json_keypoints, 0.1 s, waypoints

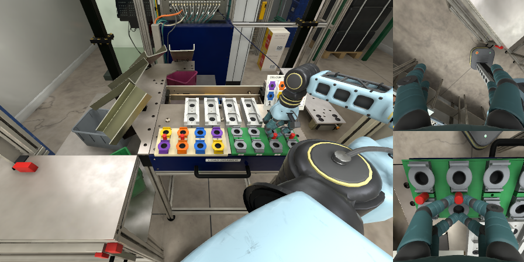R 224 -549 41, 0 0 -100, 67 75 0, 9, tips 19 -12 130, 19 13 130, -19 5 128, -19 -5 128. L 327 466 447, 0 0 -100, 0 -100 0, 112, tips 19 66 131, 19 -66 131, -19 -66 131, -19 66 131. Base. Head -42 48. Camera 109 -51 505, 50 -45 -74, -67 -74 0
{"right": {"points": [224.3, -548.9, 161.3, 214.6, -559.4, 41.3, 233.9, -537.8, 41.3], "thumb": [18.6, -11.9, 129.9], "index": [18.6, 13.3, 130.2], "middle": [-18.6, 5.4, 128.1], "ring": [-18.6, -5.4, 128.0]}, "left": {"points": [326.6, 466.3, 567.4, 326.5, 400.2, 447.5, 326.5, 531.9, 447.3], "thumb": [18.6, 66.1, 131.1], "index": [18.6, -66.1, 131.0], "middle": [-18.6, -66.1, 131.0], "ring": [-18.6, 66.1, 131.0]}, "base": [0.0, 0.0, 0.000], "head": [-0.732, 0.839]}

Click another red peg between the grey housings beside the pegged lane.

{"right": {"points": [225.3, -548.6, 161.9, 218.0, -556.2, 42.0, 231.4, -541.3, 41.9], "thumb": [18.6, -12.9, 129.9], "index": [18.6, 14.3, 130.2], "middle": [-18.6, 6.4, 128.1], "ring": [-18.6, -6.4, 128.0]}, "left": {"points": [326.8, 465.2, 567.8, 326.7, 399.3, 447.9, 326.7, 531.0, 447.8]}, "base": [-0.3, 0.1, 0.000], "head": [-0.716, 0.832]}
